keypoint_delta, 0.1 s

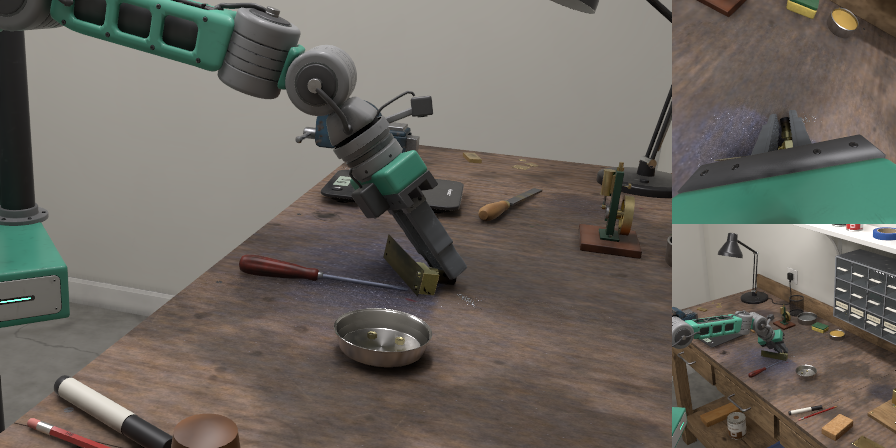R 150 315 846, 61 79 -8, 31 -33 -89, 20. Camera 338, 2 31 95, 100 -6 0

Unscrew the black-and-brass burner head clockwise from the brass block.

R506496482487501542493512517
